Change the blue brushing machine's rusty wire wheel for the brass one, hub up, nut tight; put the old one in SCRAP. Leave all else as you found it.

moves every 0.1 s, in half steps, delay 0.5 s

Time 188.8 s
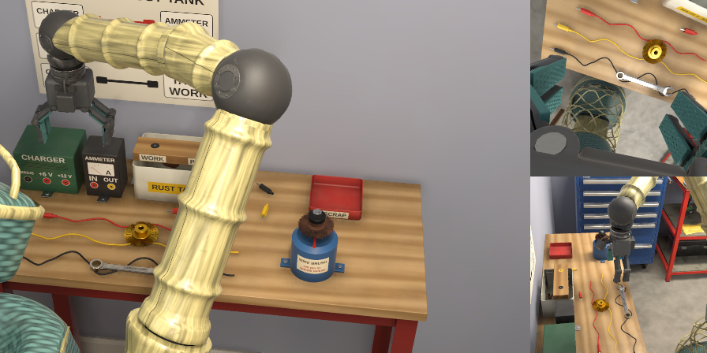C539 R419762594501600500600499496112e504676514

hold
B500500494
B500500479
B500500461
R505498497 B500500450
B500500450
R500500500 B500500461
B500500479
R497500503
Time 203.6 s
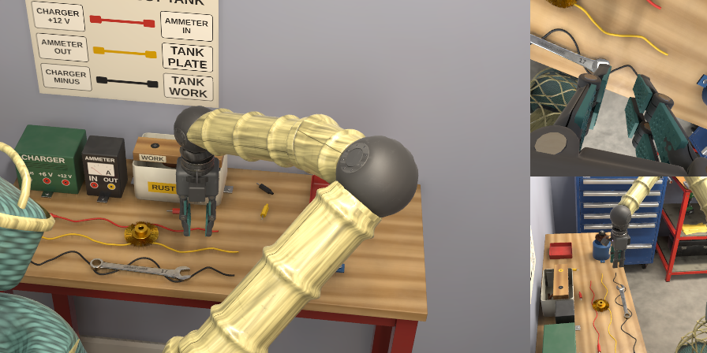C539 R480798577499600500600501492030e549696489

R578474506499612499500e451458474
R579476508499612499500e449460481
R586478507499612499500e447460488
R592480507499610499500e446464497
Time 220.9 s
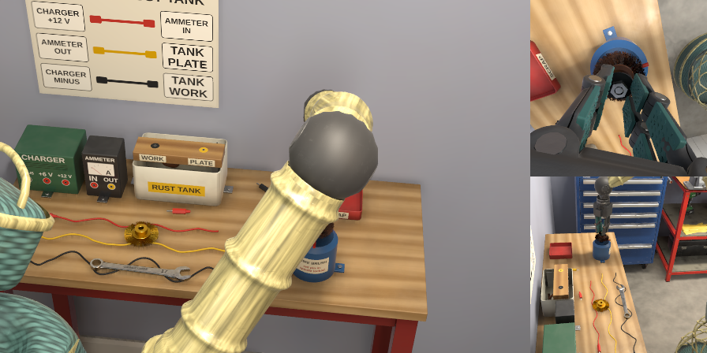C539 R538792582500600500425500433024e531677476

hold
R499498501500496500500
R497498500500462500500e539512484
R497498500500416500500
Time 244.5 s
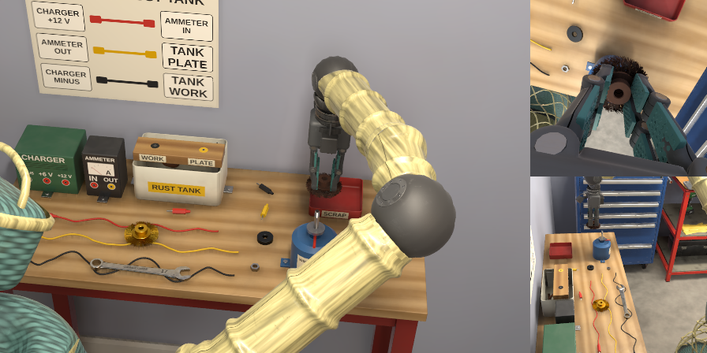C539 R543781596499600499600501491025e560703478

R527578575e483558577
R518570553e488548556
R510554529e495532534
R504528510e501516513
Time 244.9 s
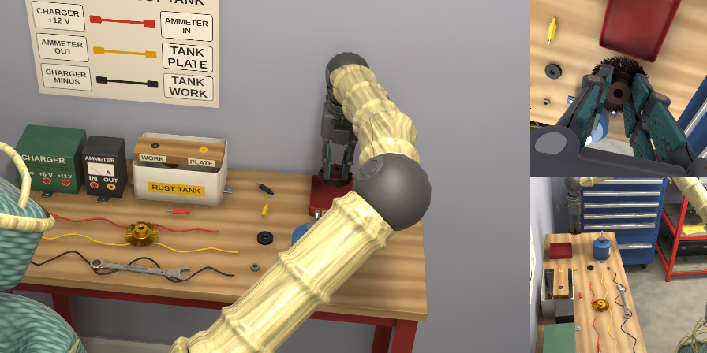C539 R550793617499600499600501491025e556711500

hold
hold
hold
hold
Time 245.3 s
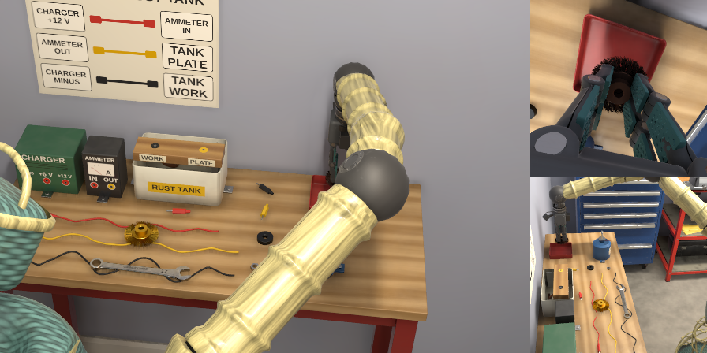C539 R556810634499600499600501491025e552723517

hold
hold
hold
R495526497
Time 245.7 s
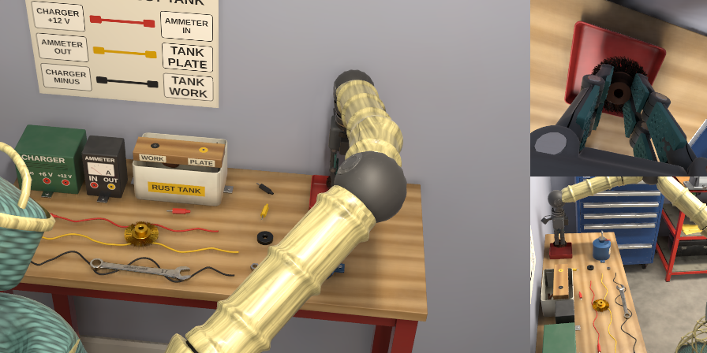C539 R556814635500600500600500491025e552725518

R489552497
R493554498
R496536498
R496516498
R497504500
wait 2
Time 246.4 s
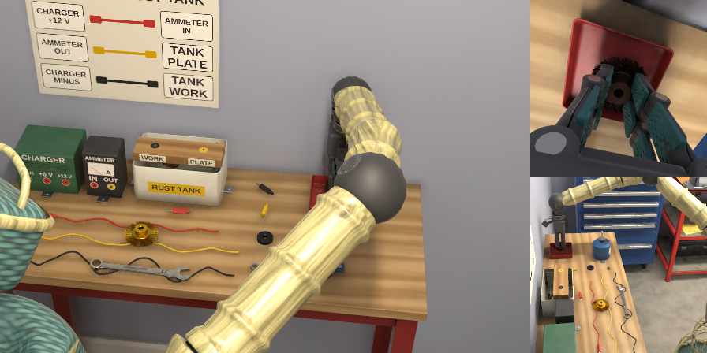C539 R555820635500600500600500491025e552726519

R500498500500500500519
hold
hold
hold
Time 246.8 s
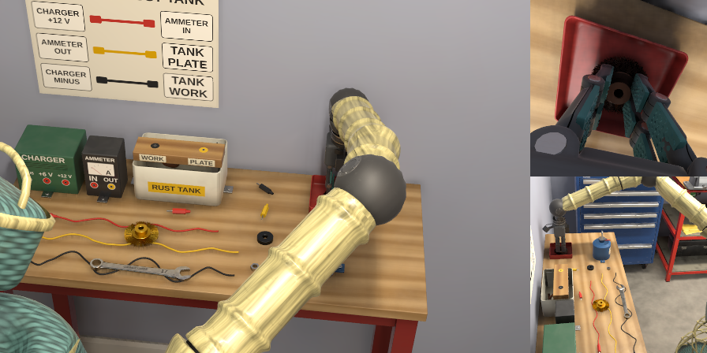C539 R555825635500600500600500491025e552728520

hold
hold
R496470498500500500512e501490492
R486442496e498476486
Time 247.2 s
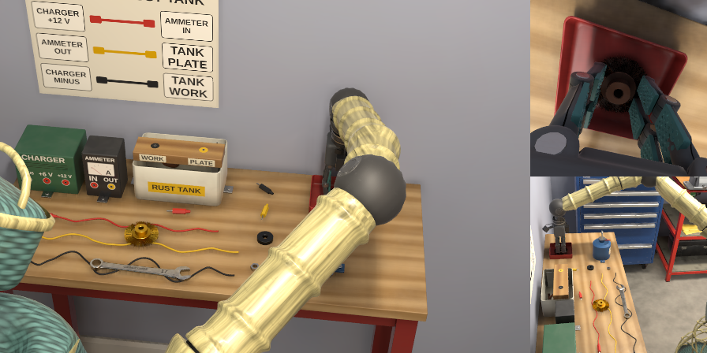C539 R555825635499600500600501491044e552728520

R451434484e490458480
R412446474e483446475
R390460467e479446479
R382468463e476448482
R379476463e473452484
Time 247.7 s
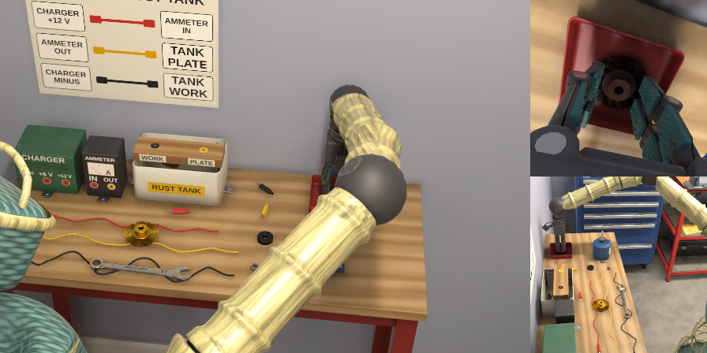C539 R554821635499600500600501491050e552727520

R376480463e469456490
R376484463e466458495
R378488462e463460498
R378492462e459462502
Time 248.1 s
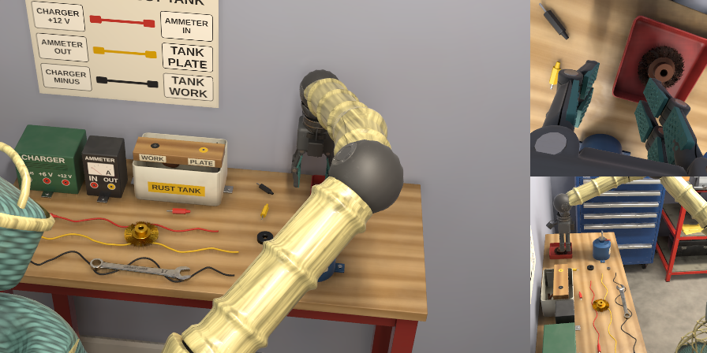C539 R535810629500600500600500491056e549717515

R376492463e456466504
R376496463e451468508
R376498463e448468511
R376502463e445472514
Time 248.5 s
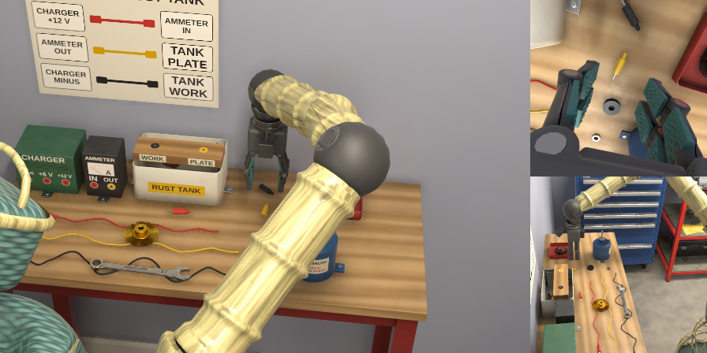C539 R509806620500600501600500490056e542706512

R376508463e441474518
R379516463e439478522
R387522466e439484525
R415532474e452496524
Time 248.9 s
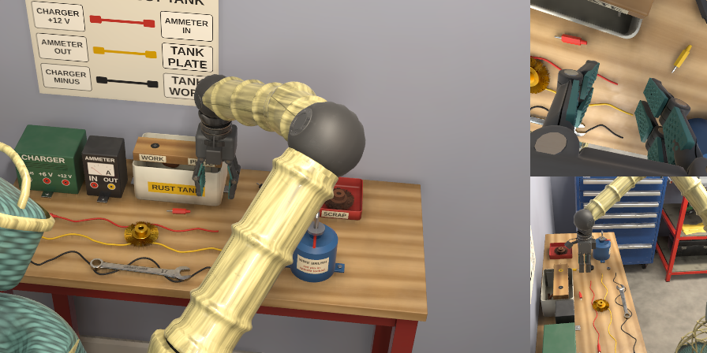C539 R483805612500600500600500490056e532698513

R447536483e469504522
R476524492
R493506498
hold
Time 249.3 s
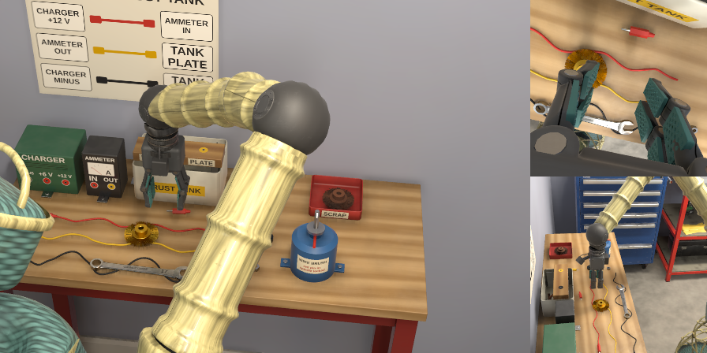C539 R456808604500600500600500490056e519692517

hold
hold
hold
R501500501
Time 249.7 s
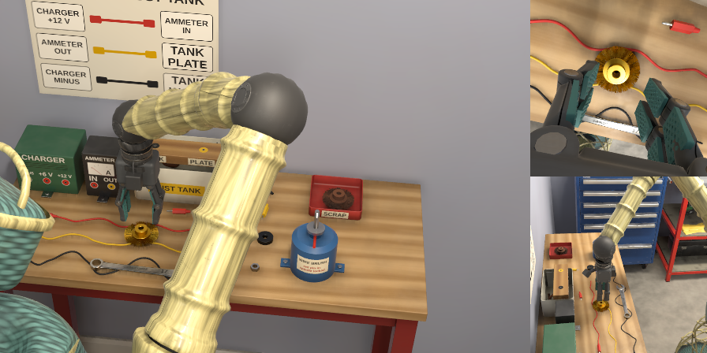C539 R446813601500600500600500490056e511691521

R500500503
hold
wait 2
R497522500500500500488
R494544502
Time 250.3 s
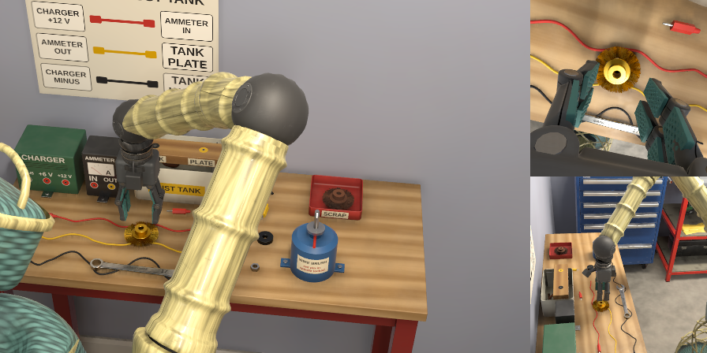C539 R446813601500600500600500490056e511691521

R496548504
R499540501e494516521
R499530499e499514517
R499524499
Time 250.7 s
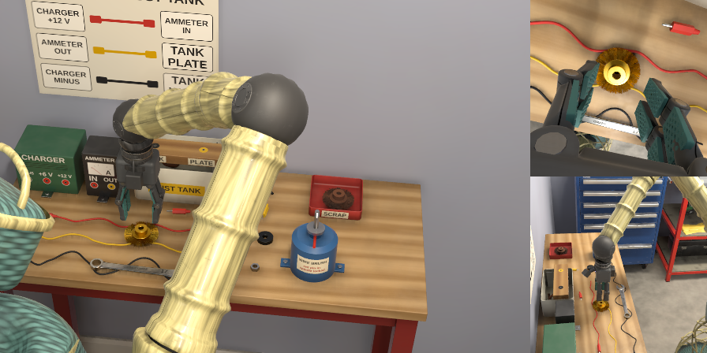C539 R446813601500600500600500490056e511691521

R500514500
R500504500500500500460
R500500500500500500460
R500500500500500500461
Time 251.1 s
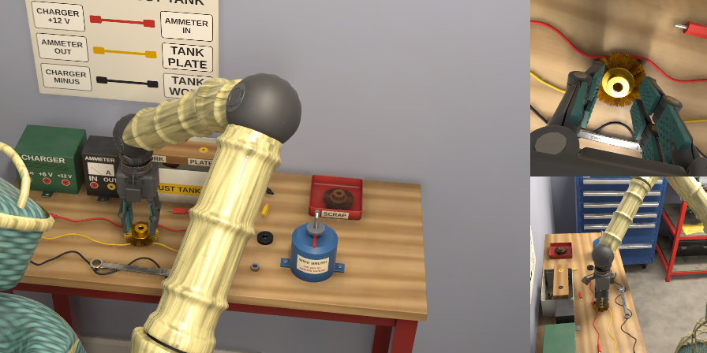C539 R446823601500600500600500490044e509695526

hold
hold
hold
R501468499
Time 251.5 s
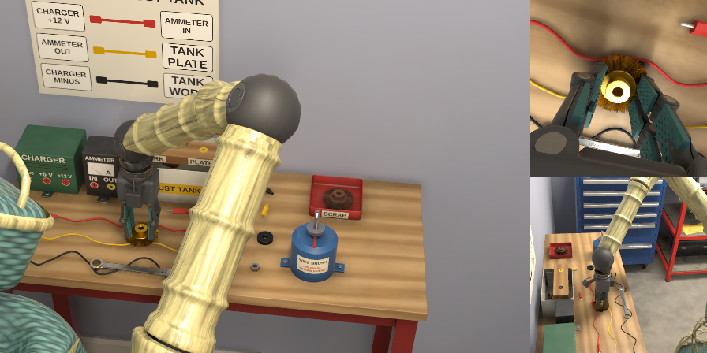C539 R446826601500600500600500490030e508696527

R510434496
R539412490e542472444
R569412484e564476433
R593420481e575482425
R605430476e577490424
R609440475e575496422
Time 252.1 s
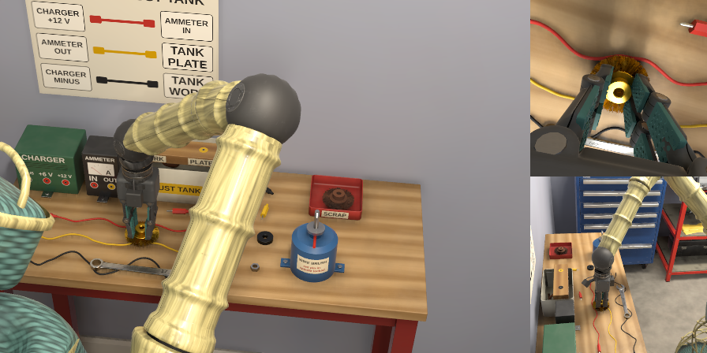C539 R446824601500600500600500490025e509695526

R615448476e571500423
R618454476e570506425
R619456475e567510427
R619460475e564514427
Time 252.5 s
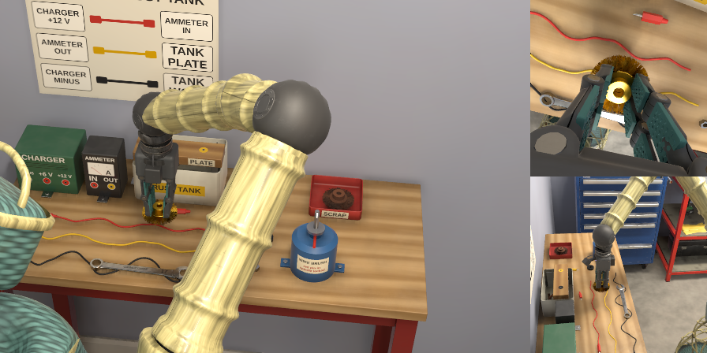C539 R459805599499600500600501490025e521689512

R621466473e561518430
R622470475e558522433
R623472473e555526435
R623480473e550528439
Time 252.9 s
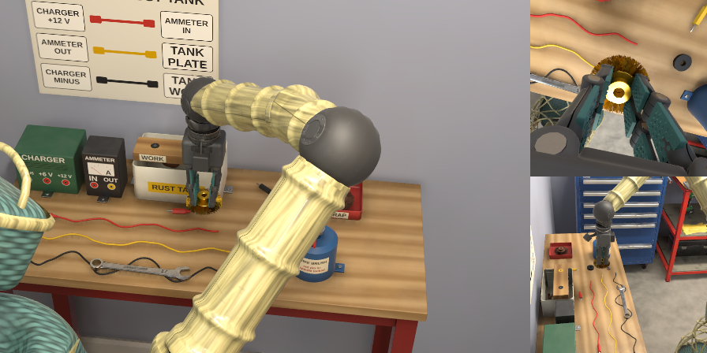C539 R484793593499600500600501491025e537690495

R616488474e546530446
R593500481e535526461
R564512488e523520477
R532510493e510510491
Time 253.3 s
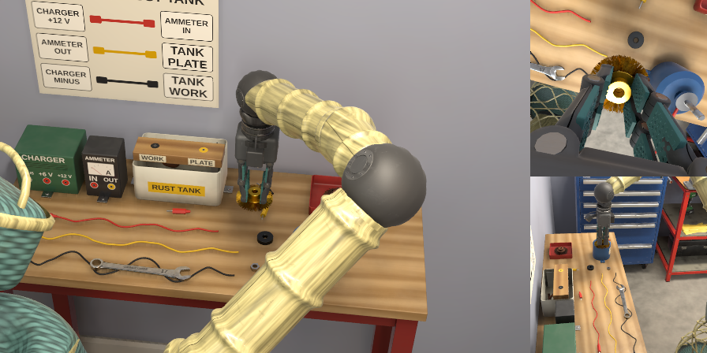C539 R510786588499600500600501490025e552694479

R510504496500500497500
hold
R499498501
R499500501
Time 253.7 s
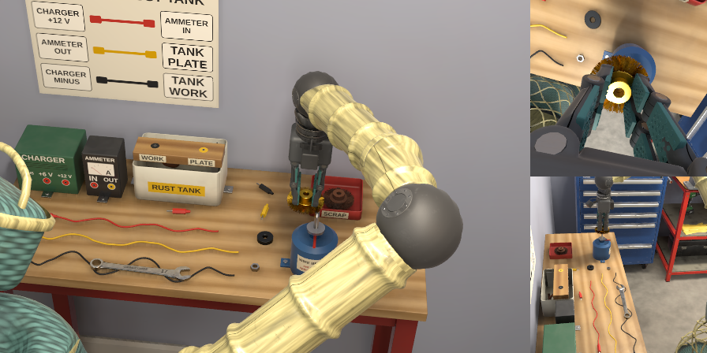C539 R534783583499600500600501490025e562701468

R499506501
R497512500
R497516500
R500518500
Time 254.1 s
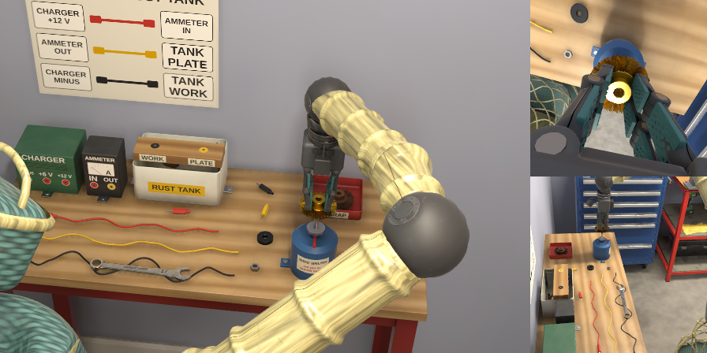C539 R538784582500600500600500491025e563702466

R500522500
R499526501
R499528501e507512507
R500530500e508514506
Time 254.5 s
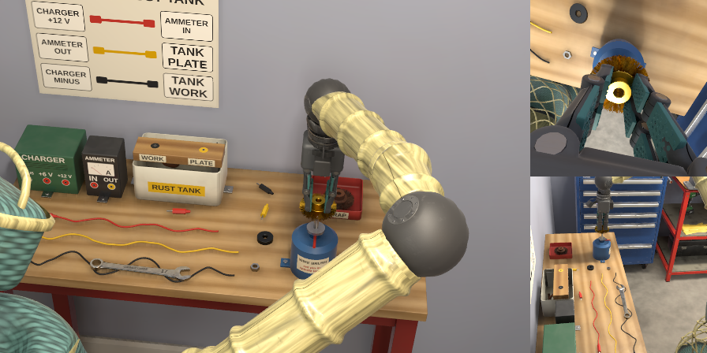C539 R538786582500600500600500490025e563702467

R500528500e507510507
R499524501e504506507
R499516501
hold
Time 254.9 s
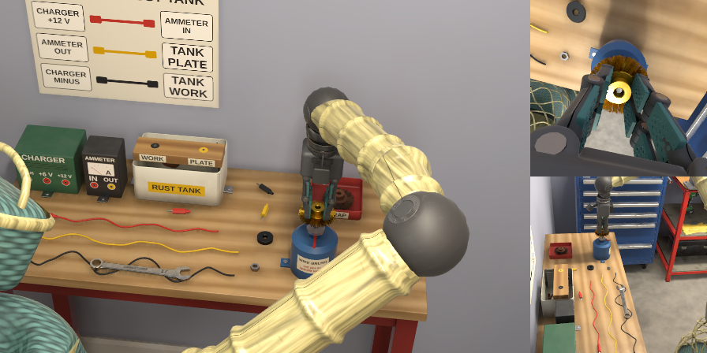C539 R538791582500600500600500490025e564703468

hold
R499502501500500500519
hold
hold
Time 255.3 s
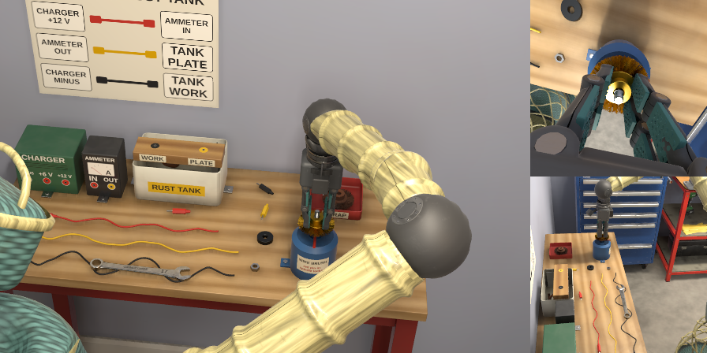C539 R538797582500600500600500490025e565705469

hold
hold
hold
hold
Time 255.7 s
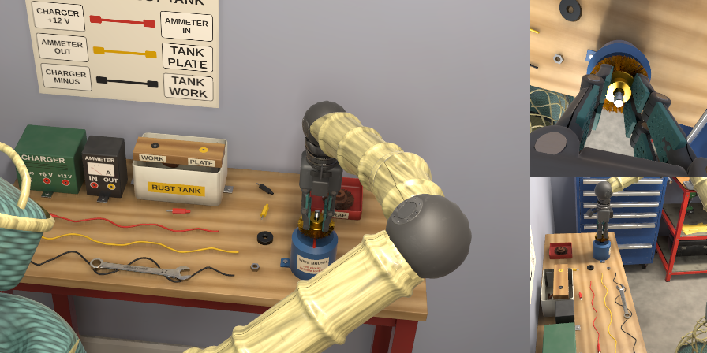C539 R538798582500600500600500490030e565705469

hold
R499498499
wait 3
R499472499
R496444501500500500512
R481434512e483480502
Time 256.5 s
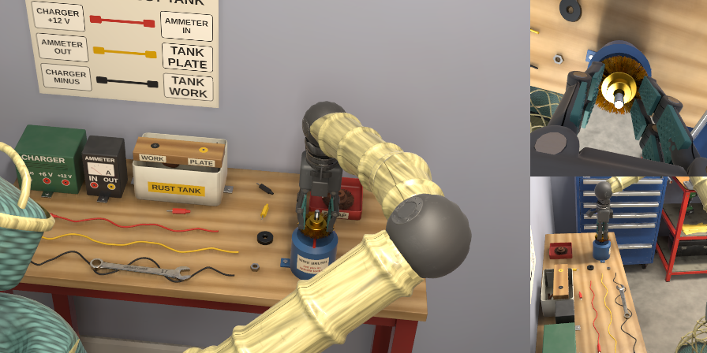C539 R538798582500600500600500490045e565705469

R464446526e475478523
R439482549e463476554
R420518563e455482582
R418554564e458494591
R430580554e467508586
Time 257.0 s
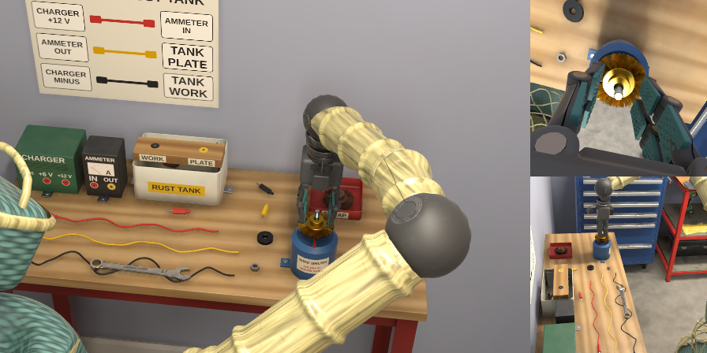C539 R538792582500600500600500490045e564703468

R451598538e478520575
R466604528e488528564
R479590516e496526547
R491566505e501520528
